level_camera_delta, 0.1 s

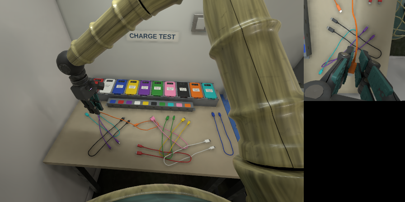R -256 497 452, 12 99 -4, -32 0 -95, 14. Base. Camera 1496, 0 70 71, 100 0 0

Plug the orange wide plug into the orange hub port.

R500478500500500500486 B500500500
